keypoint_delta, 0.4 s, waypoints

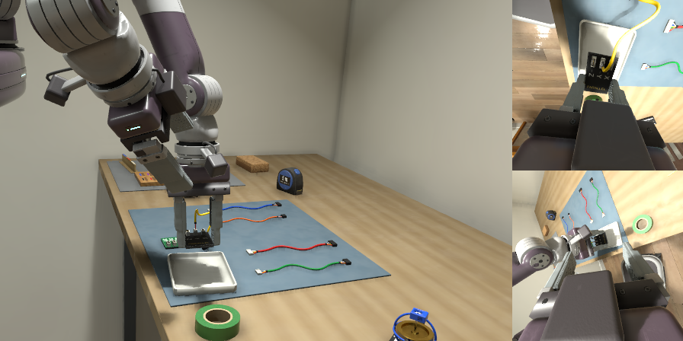R -87 141 603, 35 70 62, 11 62 -78, 86. L -71 310 733, 6 99 -8, 97 -4 24, 44. Camera 387, 2 25 97, 100 -7 0

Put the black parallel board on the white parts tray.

R501500497500495507501505494 L507519490476504518495498522
